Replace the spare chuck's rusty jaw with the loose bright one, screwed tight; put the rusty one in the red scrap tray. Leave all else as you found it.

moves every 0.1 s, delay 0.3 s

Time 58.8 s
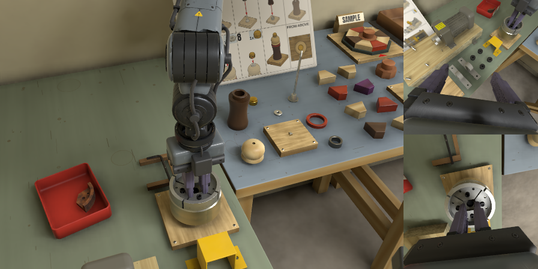C541 R498654383500600500595500532018e505555450 L539624304438572531554511583094e654546288

R498500515
R497500516
R497500510
R497500502e499496498
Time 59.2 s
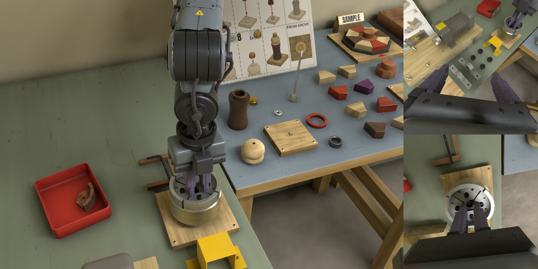C541 R497654385500600500595501532017e505556451 L539624304438572531554511583094e654546288

R501499490
R506499482
R507500486
R505500498
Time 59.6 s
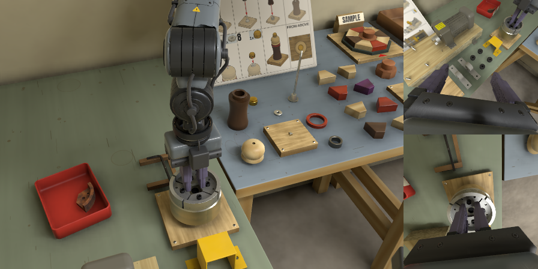C541 R496654386500600500595500532018e505555452 L539624305438572531554511583094e654547288

R501500507
R499500513
R498500516
R497500516
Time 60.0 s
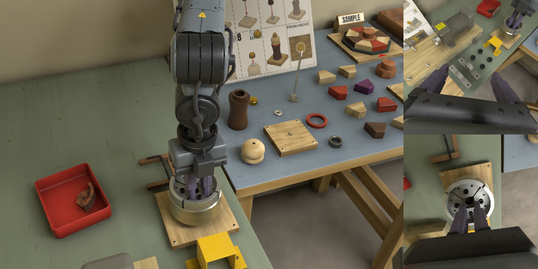C541 R498654383500600500595500532017e505555449 L539624304438572531554511583094e654547288

R497501511
R497501504
R501501491
R505500481
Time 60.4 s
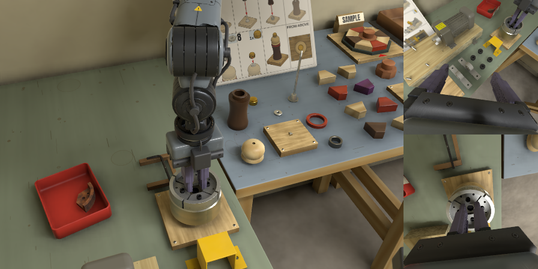C541 R496654387500600499595501532018e505555454 L539624304438572531554511583094e654547288

R505500486
hold
hold
hold
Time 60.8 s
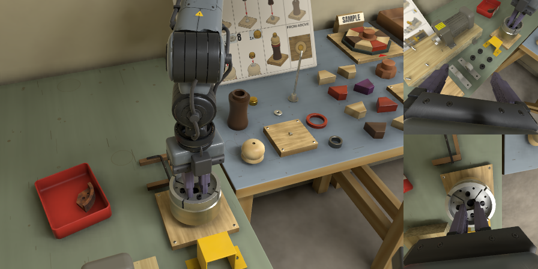C541 R498654382500600500595500532018e505555449 L539624304438572531554511583094e654547288

R500490500499499500500
R499481501499497500506
R497480504497490499500
R496483508493480498512
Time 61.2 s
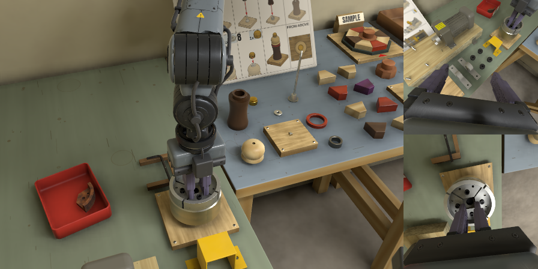C541 R498654383500600500595500532018e505556449 L539624304438572531554511583094e654547288

R493487514489469499500
R491491516486461500512
R491494518485458502500e503497547
R491496518484458504504e505498546
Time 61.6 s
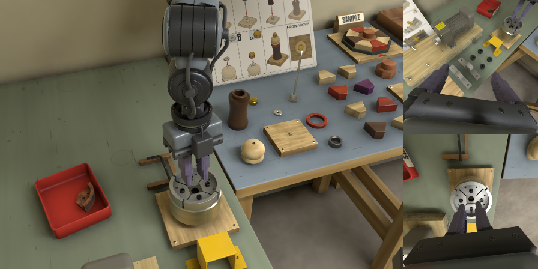C541 R496645385502600492585502553029e505552456 L539624304438572531554511583094e654547288

R491498518483459506500e508503542
R490499518482459509504e509503541
R491499518481460511500
R490500518481461513503
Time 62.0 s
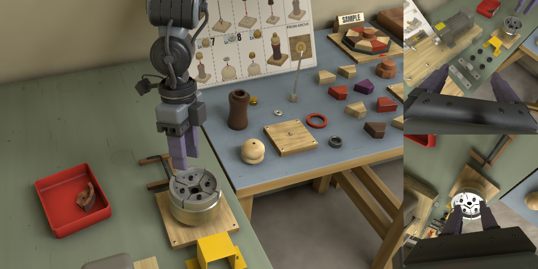C541 R491643394510595470529526592038e507551481 L539624304438572531554511583094e654547288

R490503518480462515500
R491503518479463516500
R491503519478465519500
R490504519478466521500
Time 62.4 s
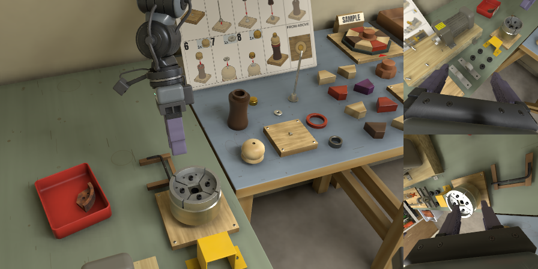C541 R487643402516586451467551579045e512554496 L539624304438572531554511583094e654547288

R490507519478468522500
R490507517477470523500
R491510518477472525500
R491513519477474526500
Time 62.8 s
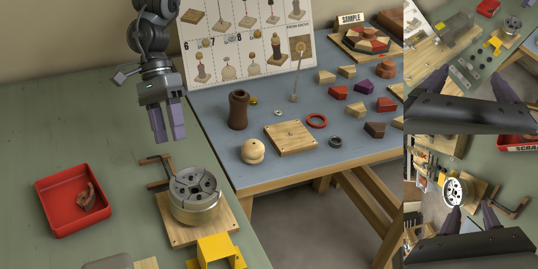C541 R483645410522574436424554537045e515556503 L539624305438572531554511583094e654547288

R491518518478477525500
R492522514480481523500
R496523509487488516500
R498520505493494508500
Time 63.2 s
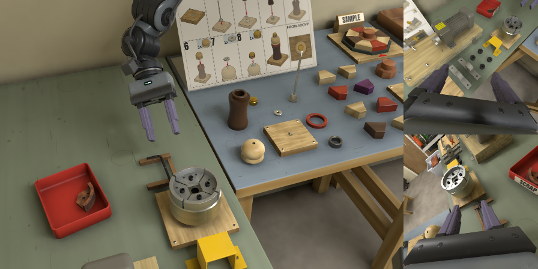C541 R479650418526558423404524486045e517560506 L539624305438572531554511583094e654547288

R498511501497498503500
hold
R500500500
hold
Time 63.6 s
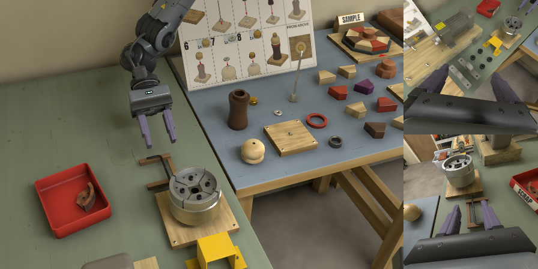C541 R477659422529550418406500467045e515567502 L539624304438572531554511583094e654547288

R500501500500500500470
R501504497
R502507494
R502509494
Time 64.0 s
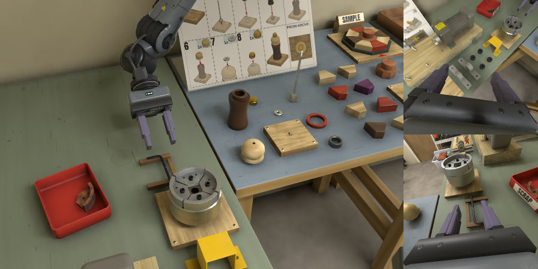C541 R477659421528550418405500468045e515567501 L539624305438572531554511583094e654547288

R501510497
R500511498
R500511499
R500512499
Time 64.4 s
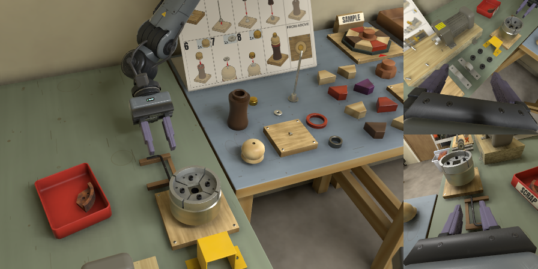C541 R478663419528550418405500467031e515569499 L539624304438572531554511583094e654547288

R500513499
R500512500
R500507500
R500503500
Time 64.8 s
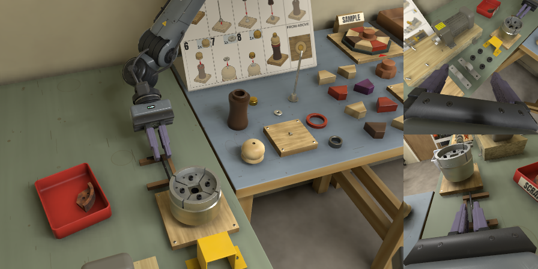C541 R478669419528550418405500467015e514574496 L539624304438572531554511583094e654547288

hold
hold
R500500501501500500484
hold
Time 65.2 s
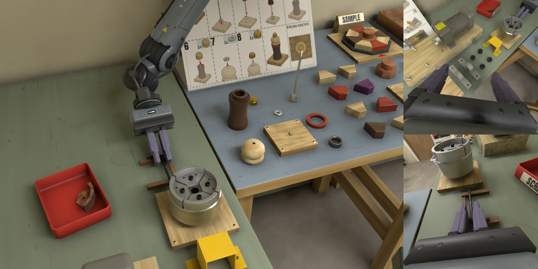C541 R478671419528550418405500467015e514576495 L539624304438572531554511583094e654547288

R500500500500500500500
hold
hold
hold
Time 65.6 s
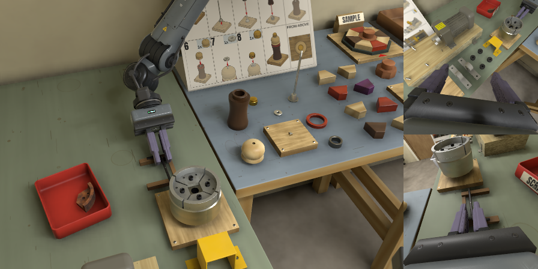C541 R478671419528550418405500467015e514575495 L539624305438572531554511583094e654547288

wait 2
R500488500
R501474499501500499500
R501461496505501496500
R505455492510503491500
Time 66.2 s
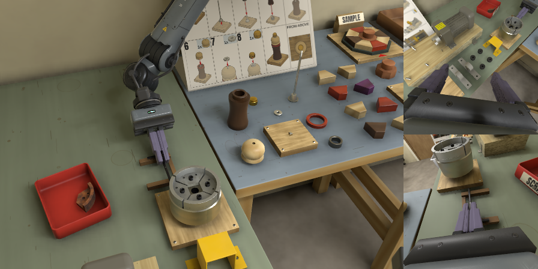C541 R478670419528550418405500467005e514576495 L539624304438572531554511583094e654547288

R509457488516505486500
R512461484521506482500
R514467481525508480500
R515472480529511480500
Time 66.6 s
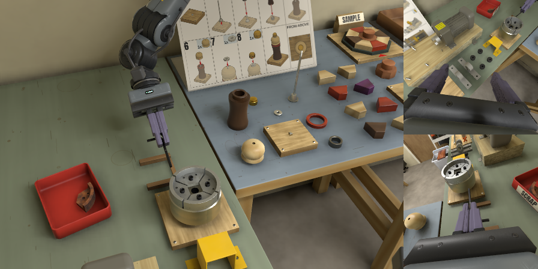C541 R480653417530556423405512472004e515563502 L539624305438572531554511583094e654547288

R515478480531513481500
R515481479533515482500
R516484478534516484500
R516486478535517487500
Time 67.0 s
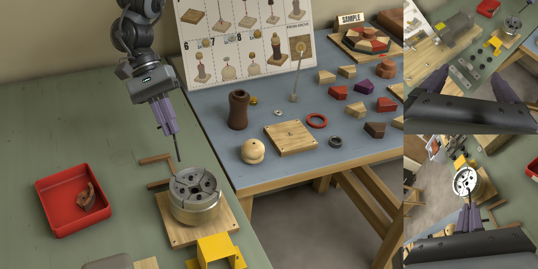C541 R486639409539572443411546498004e512554498 L539624305438572531554511583094e654547288

R515489478536519490500
R515491477536520493500
R517494477536520496500e502486428
R517498478536520498500e511482421
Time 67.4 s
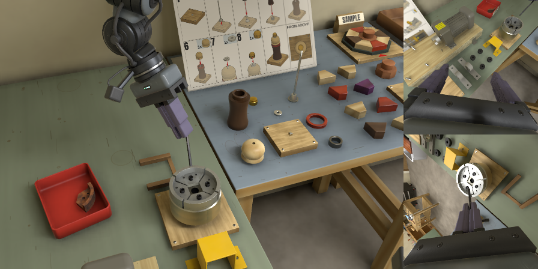C541 R493632400546585473429553546004e506546478 L539624305438572531554511583094e654547288

R513501481532518501500e517487425
R510505484525514503500e520493437
R506511491515508502500e515499459
R502512497506503501500e506504483
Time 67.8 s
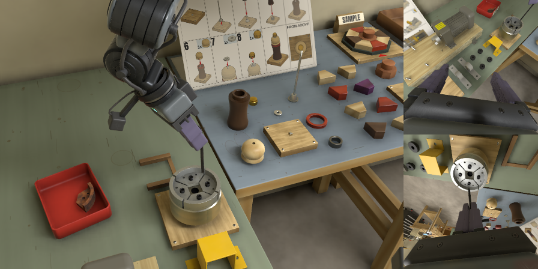C541 R500630390547588507452519586005e507540446 L539624304438572531554511583094e654547288

R500508500502501501500
hold
hold
R500500500
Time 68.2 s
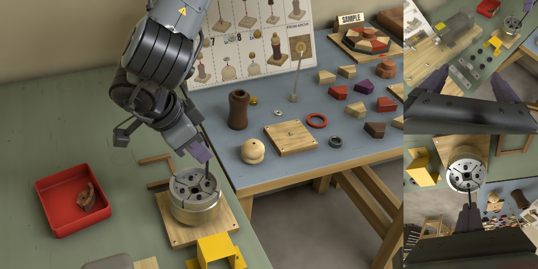C541 R502635387546587519462500592005e513539428 L539624305438572531554511583094e654547288

hold
R501502500
R501504500500500499500
R501505500
R500505500
